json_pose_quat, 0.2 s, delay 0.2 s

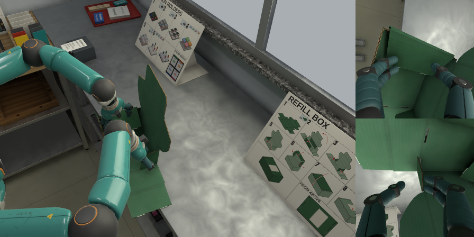R 582 -145 105, 38 15 -91, -1 99 16, 39, tips 0 -29 145, 12 28 147, -12 27 147. L 584 77 87, 21 26 -94, 96 11 25, 68, tips 0 43 146, 12 -42 147, -12 -42 146. Base. Camera 333 -738 948, 37 59 -72, 84 -54 0
{"right": {"position": [0.582, -0.145, 0.105], "rotation": [0.193, 0.013, 0.978, 0.080], "gripper": 0.039, "thumb": [0.000, -0.029, 0.145], "index": [0.012, 0.028, 0.147], "middle": [-0.012, 0.027, 0.147]}, "left": {"position": [0.584, 0.077, 0.087], "rotation": [0.003, -0.647, -0.743, -0.169], "gripper": 0.068, "thumb": [0.000, 0.043, 0.146], "index": [0.012, -0.042, 0.147], "middle": [-0.012, -0.042, 0.146]}, "base": [0.000, 0.000, 0.000]}

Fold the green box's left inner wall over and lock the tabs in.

{"right": {"position": [0.588, -0.133, 0.102], "rotation": [0.192, 0.054, 0.977, 0.075], "gripper": 0.037, "thumb": [0.000, -0.027, 0.145], "index": [0.012, 0.026, 0.146], "middle": [-0.012, 0.025, 0.146]}, "left": {"position": [0.584, 0.079, 0.102], "rotation": [0.000, -0.640, -0.750, -0.168], "gripper": 0.069, "index": [0.012, -0.043, 0.147]}}
